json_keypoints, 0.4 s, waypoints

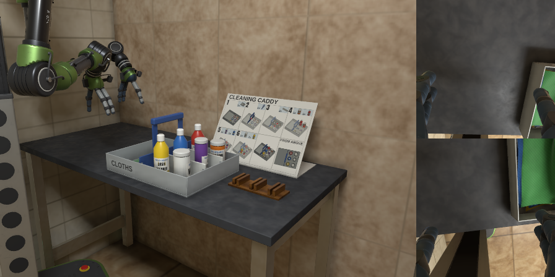R 246 -13 221, 12 -1 -99, 33 -94 5, 126, tips 0 -75 145, 12 74 146, -12 74 146. L 441 152 224, 7 -2 -100, 34 -94 4, 126, tips 0 75 145, 12 -74 147, -12 -74 147. Base. Camera -120 -1447 489, 51 82 -26, 85 -53 0
{"right": {"points": [231.7, -12.1, 340.5, 221.3, 55.7, 217.8, 270.0, -81.9, 224.7], "thumb": [0.0, -74.8, 145.4], "index": [11.5, 74.2, 146.4], "middle": [-11.5, 74.2, 146.5]}, "left": {"points": [432.7, 153.6, 343.6, 465.1, 82.8, 226.7, 416.1, 220.3, 221.1], "thumb": [0.0, 75.2, 145.3], "index": [11.5, -74.2, 146.8], "middle": [-11.5, -74.2, 146.9]}, "base": [0.0, 0.0, 0.000]}

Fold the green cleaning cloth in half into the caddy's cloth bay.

{"right": {"points": [208.0, 18.9, 347.6, 199.2, 92.5, 228.3, 247.6, -45.2, 229.1], "thumb": [0.0, -74.6, 145.2], "index": [11.5, 73.5, 146.3], "middle": [-11.5, 74.1, 146.5]}, "left": {"points": [415.1, 213.3, 350.4, 447.3, 146.6, 231.1, 398.4, 284.3, 230.3], "thumb": [0.0, 74.6, 145.3], "index": [11.5, -73.3, 146.7], "middle": [-11.5, -73.4, 146.4]}, "base": [0.0, 0.1, 0.000]}
